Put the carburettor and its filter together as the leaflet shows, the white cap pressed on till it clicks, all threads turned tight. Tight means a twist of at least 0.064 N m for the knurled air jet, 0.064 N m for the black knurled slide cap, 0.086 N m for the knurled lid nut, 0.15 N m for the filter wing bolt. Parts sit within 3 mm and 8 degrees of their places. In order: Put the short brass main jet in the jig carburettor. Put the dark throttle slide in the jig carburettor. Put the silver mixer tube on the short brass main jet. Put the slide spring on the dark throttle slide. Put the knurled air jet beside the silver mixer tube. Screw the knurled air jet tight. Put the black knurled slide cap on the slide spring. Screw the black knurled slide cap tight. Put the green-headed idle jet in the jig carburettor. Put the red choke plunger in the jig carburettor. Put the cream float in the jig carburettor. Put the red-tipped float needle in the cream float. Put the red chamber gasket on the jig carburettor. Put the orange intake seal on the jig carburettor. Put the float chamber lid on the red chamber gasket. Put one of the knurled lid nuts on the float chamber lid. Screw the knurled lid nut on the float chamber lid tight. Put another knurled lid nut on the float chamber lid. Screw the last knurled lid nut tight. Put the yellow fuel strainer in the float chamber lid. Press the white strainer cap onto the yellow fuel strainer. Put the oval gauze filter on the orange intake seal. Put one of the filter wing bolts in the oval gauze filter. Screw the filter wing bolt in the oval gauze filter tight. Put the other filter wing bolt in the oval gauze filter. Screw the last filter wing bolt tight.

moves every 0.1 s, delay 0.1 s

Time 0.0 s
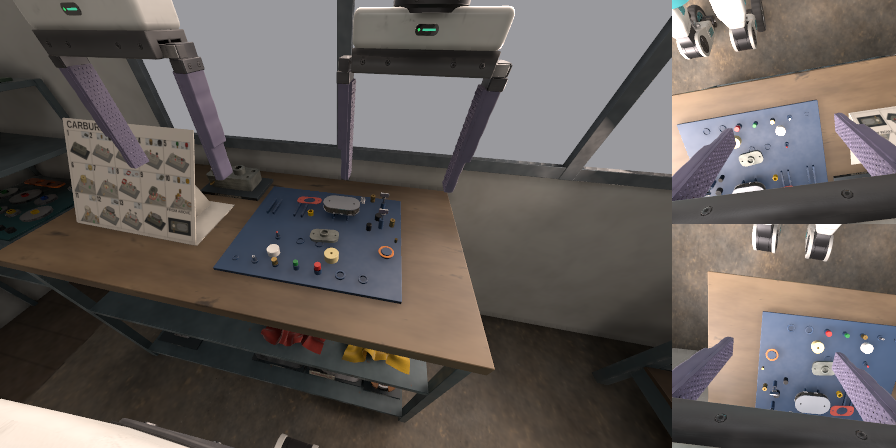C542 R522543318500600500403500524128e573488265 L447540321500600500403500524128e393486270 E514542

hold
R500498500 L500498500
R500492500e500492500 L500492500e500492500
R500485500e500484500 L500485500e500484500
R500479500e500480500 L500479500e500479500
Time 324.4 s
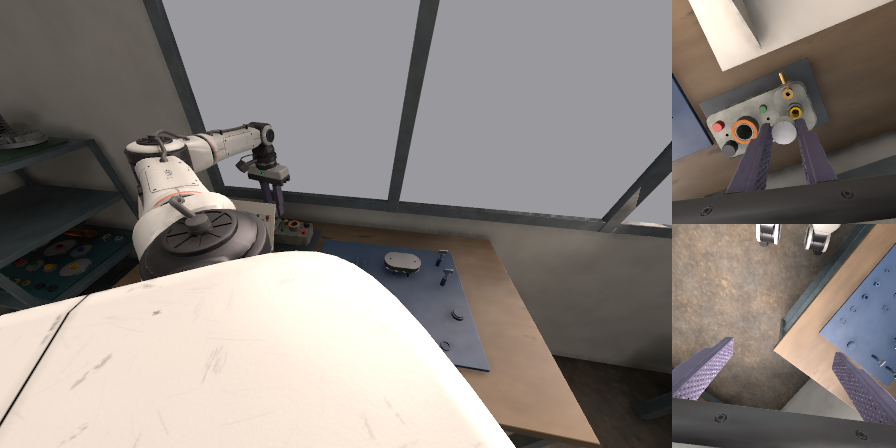C538 R587545260500600500466500594128e572490188 L446617414500600500409500541031e425542342 E570538

L497506500
L500502500
hold
hold
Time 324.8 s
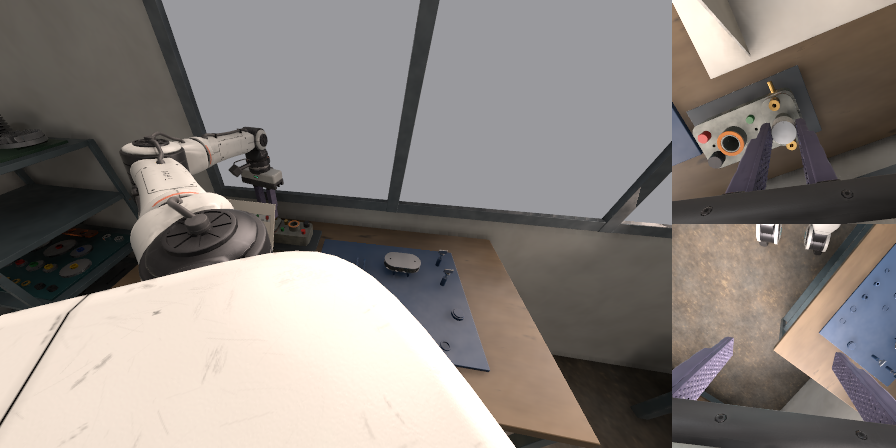C538 R587545260500600500466500594128e572490188 L443620414500600500409500541031e425542342 E570538

L501503500
L501506501
L501508501
L501508500
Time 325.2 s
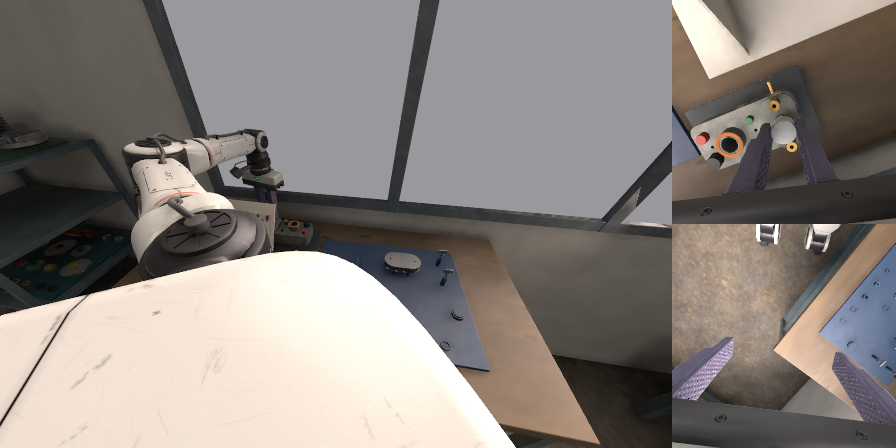C538 R587545260500600500466500594128e572490188 L443622414500600500409500541031e425542342 E570538

L501506500
L501505500
L500506500
L500508500
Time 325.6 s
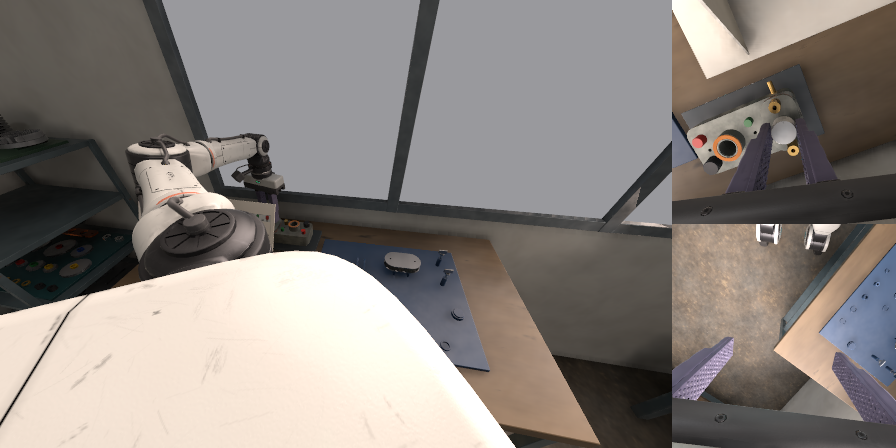C538 R587545260500600500466500594128e572490188 L443625414500600500409500541031e426543342 E570538

L500507500
L500505500
hold
hold
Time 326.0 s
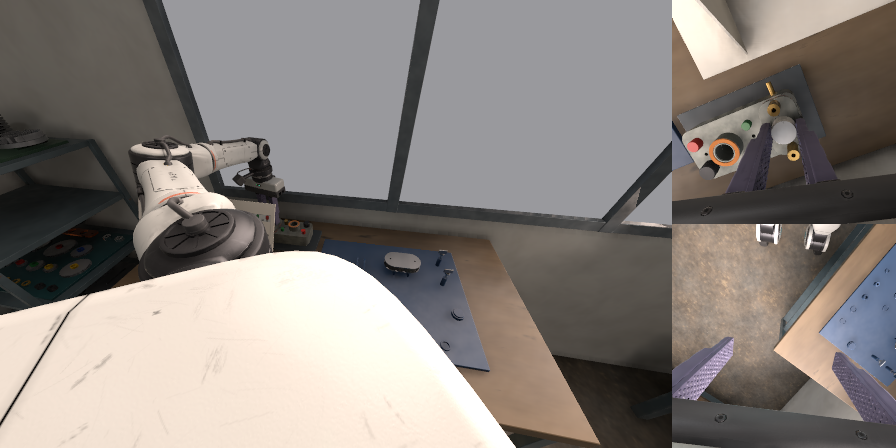C538 R587545260500600500466500594128e572490188 L443627414500600500409500541031e426544343 E570538

hold
L500503500
L500506500
L500508500
L500511500
L500513500
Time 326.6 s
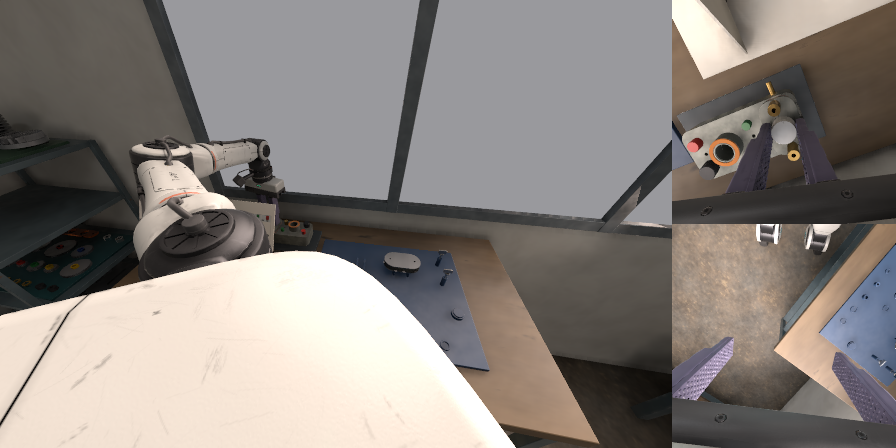C538 R587545260500600500466500594128e572490188 L443627415500600501409500540031e426544344 E570538

L500514500
Le501507501
L500514500
hold
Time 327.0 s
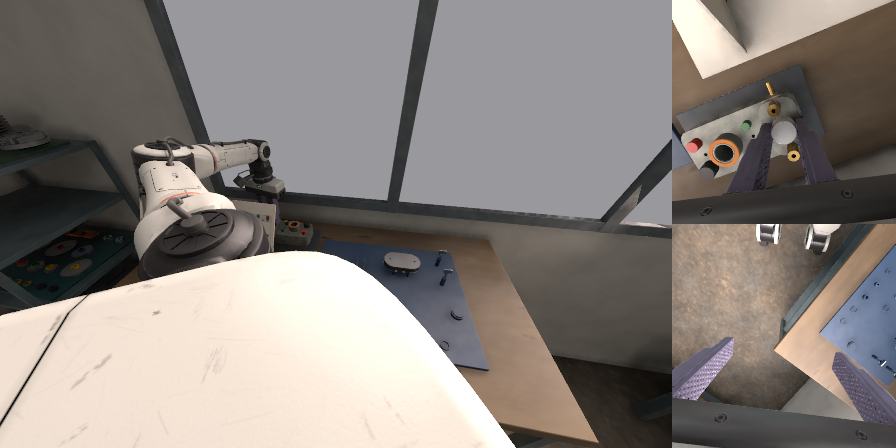C537 R587545260500600501466499594128e572490189 L443628415500600501408499540031e426545344 E570538

hold
L500510500
L500506500
L500502500
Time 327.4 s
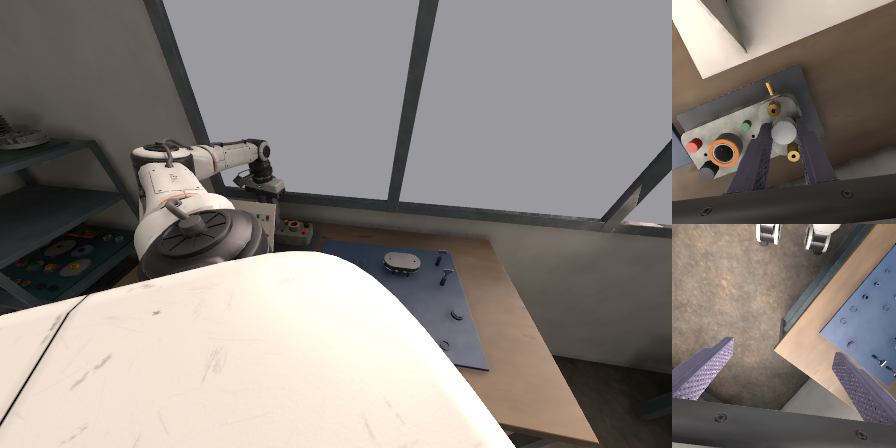C538 R587545260500600500466500594128e572490188 L443628415500600501408500540031e426545343 E570538

L500499500
L500498500
hold
hold
L500498500500501500510
